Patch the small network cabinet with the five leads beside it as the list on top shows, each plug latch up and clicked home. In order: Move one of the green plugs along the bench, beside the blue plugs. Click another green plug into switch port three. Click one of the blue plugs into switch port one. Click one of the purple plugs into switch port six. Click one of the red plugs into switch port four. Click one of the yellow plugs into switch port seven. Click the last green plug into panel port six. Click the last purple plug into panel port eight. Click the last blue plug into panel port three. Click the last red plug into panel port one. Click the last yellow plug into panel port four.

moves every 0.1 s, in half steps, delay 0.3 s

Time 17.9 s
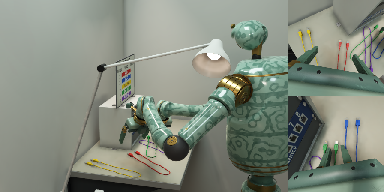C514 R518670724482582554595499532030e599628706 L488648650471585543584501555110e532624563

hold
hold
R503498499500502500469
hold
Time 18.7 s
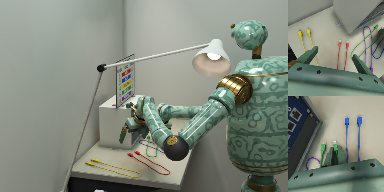C514 R518674724483582554595500531013e599627706 L488648650471585543584501555110e532624563

R499492502
R500482506500498500500
R501470523500496500500
R500462544500496500500
R496466566500496500500
R494474585500494500500
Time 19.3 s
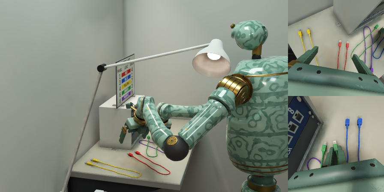C514 R517671726482582554595499532013e599628708 L488648650471585543584501555110e532624563

R496488592500492500500
R496500592500490500500
R497512583499492502500
R498520573499494502500
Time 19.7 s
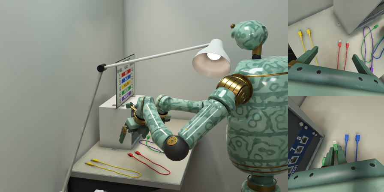C514 R516664742480582553593499536013e600624718 L488648650471585543584501555110e532624563

R498526554500494500500
R499526534
R499522515
R499514504
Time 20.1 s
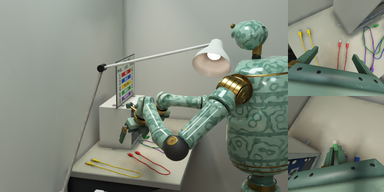C514 R516668759477582552591500541013e601620726 L488648650471585543584501555110e532624563

hold
hold
hold
R503500499
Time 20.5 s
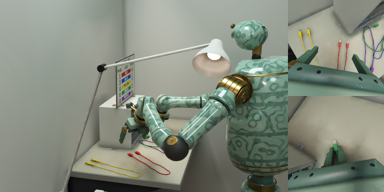C514 R515672762476582552591500542013e600619726 L488648650471585543584501555110e532624563

hold
R502498501500500500513
R500498500
hold
hold
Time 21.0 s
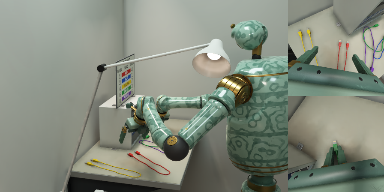C514 R515673762476582552591500542013e600620726 L488648650471585543584501555110e532624563

hold
hold
R503492499 L503500510500500500493
R503484499 L506502519500500500473
R512474496 L511506535502502501500
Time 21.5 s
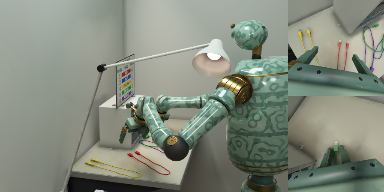C514 R515672762476582552591500542026e600620726 L488648650471585543584501555110e532624563

R526466492500498500500 L515508549501502503475
R545464486 L519510561501502503500
R560462480500498500500 L520510570502504501486
R575462473498496499500 L522510579504506501500e500530570
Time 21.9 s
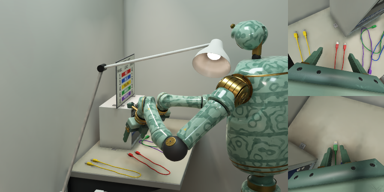C514 R518667761476582551590500543026e604623728 L490650658471585544584501554058e531627570

R584466471499496497500e563552502 L523510582505508504497e505530571
R588468471499494497500 L525510587505510504500e508524570
R589468469497492497500 L526508591508512503500e507518572
R589470469497490497500 L527508594508512503500e510516571
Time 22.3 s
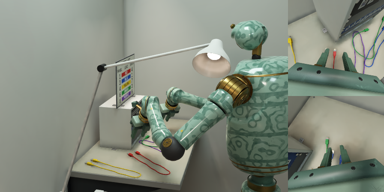C514 R534659756474582550589500545026e617635730 L495653675472584547587501550041e531633584

R587472466497488497500 L527508594509514505500e512512570
R586472466495484496500 L527508594511516506500e514508566
R584472465496480494500 L527508594511516504500e512504563
R575472466496480494500 L525512589509514503500e514502560
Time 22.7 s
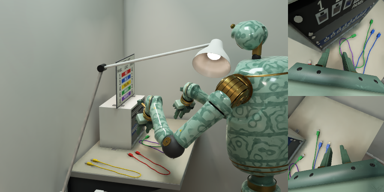C514 R553652749471584546585501553026e630645725 L501655696475581554591500541041e533636601

R560476472496480494500e504526415 L520516579509514503500e514500551
R543482479497484495500e487516409 L515520560508512503500
R529490484497490497500e479506419 L509520541506506502500
R515496492 L505520523504504501500
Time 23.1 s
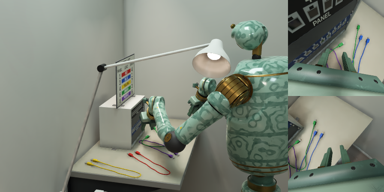C514 R569646742466586539576501565026e636652711 L506658715480576562595500531041e536636614

L501516511
R503500499501500498500 L499508502
R501500498
hold
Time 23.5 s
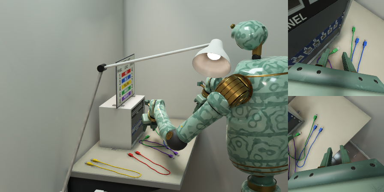C514 R573644740465587536573501569026e633653701 L507662722482574564596500527041e537636618

hold
L498508506
L496518511
L495526520
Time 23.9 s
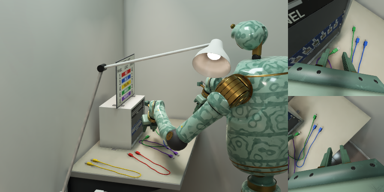C514 R573644740466587536573500569026e633653700 L507662722482574564596500527041e538637618

L494534525
L495534520
L496528511
L499518504
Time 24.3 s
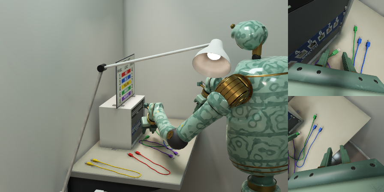C514 R573644740466587536573500569026e633653700 L506668726482574564596500527041e539636622

L502510501
L502506501e494496498
L500502500
hold
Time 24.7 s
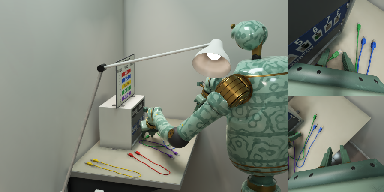C514 R573644740466587536573500569026e633653700 L505673727482574564596500527041e539636624

hold
hold
L500500500500500500460
hold
hold
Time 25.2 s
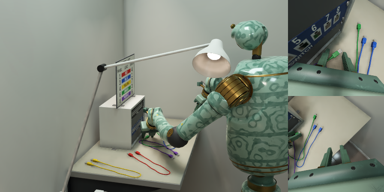C514 R573644740466587536573500569026e633653700 L505673727482574565596500527041e538635623

hold
hold
hold
L500492500
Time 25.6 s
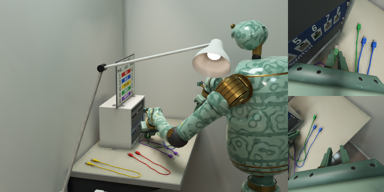C514 R573644740466587536573500569026e633653700 L505673727482574565596500527013e538635623

L501482498500498500500
L500468494500492500500
L502458488500484500500
L503454478500472500500
L505454468500460500500
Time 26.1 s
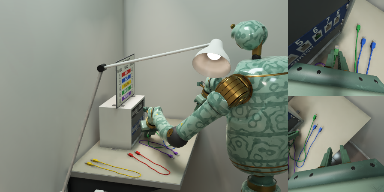C514 R573644740466587536573500569026e633653700 L505671727481574564596500528013e538635623

L506458458500448500500e537526502
L506462451500440500500e551530513
L505468449499436502500e557528524
L505472449499436502500
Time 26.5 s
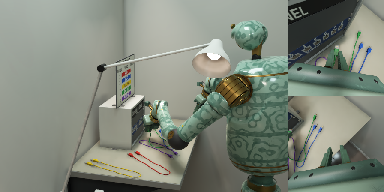C514 R573644740466587536573500569026e633653701 L506661721466574558586500551013e542639621

L502478452500438500500
L498484457498444499500
L490490467497456501500
L484498480499470502500
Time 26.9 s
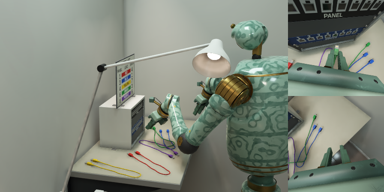C514 R573644740466587536573500569026e633653701 L507654710443574536553499585013e555644627

L480502491500482500500
L481502500500492500500
L486502504
L490500503
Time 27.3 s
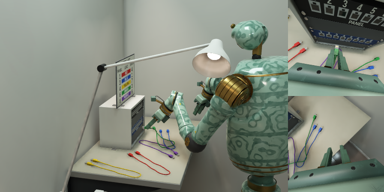C514 R573644740466587536573500569026e633653701 L504653704435574518526500596013e559644632

hold
hold
hold
L496502501
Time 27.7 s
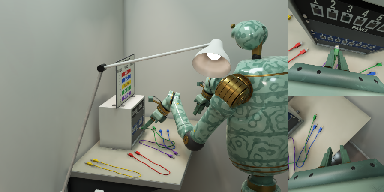C514 R573644740466587536573500569026e633653701 L501653704435574516524500597013e557643633

L489504501500498500500
L487504502501498498500
L484502503
L482500502
L484500503
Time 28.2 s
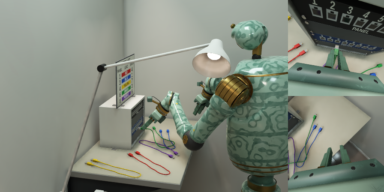C514 R573644740466587536573500569026e633653701 L499654705435574516523500597013e556642633

L489500502
L490498503
L493500502
hold
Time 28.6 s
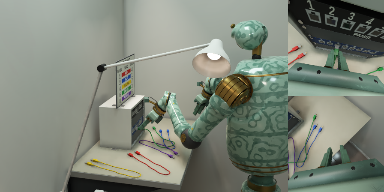C514 R573644740466587536573500569026e633653701 L496654705435575516523499597013e554640633

hold
L491500501
L484500503
L482500504
L478500503
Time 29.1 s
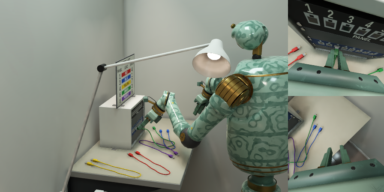C514 R573644740466587536573500569026e633653701 L495654706436575516523499597013e553640634

L473502506
L473502506
hold
hold
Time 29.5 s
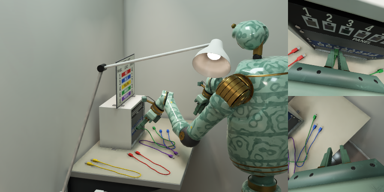C514 R574644740466587536573500569026e633653701 L493654706436576516524499597013e552639634

hold
L484500503
L491500501
L498500499
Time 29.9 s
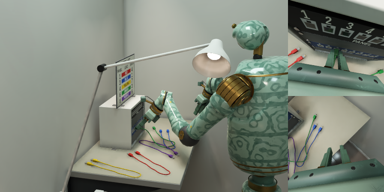C514 R574644740466587536573500569026e633653701 L493654706437576516524500597013e552638635

L504500499
L504500499
hold
hold
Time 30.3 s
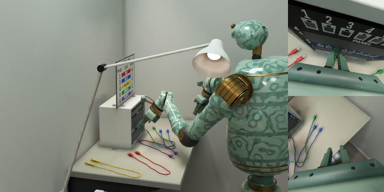C514 R573644740466587536573500569026e633653701 L493654706436575516524499597013e552639634

L504498499500498500510
L504498499500500500504
L504498499500500500500
hold
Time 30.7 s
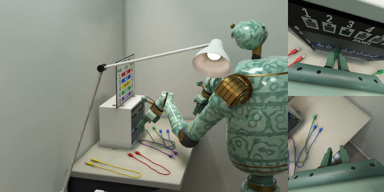C514 R573644740466587536573500569026e633653701 L493654706435574516523499597015e552639634

hold
hold
R489500501500504500500e493498502 L503494499
R477504501501510503500e490496509 L505486497
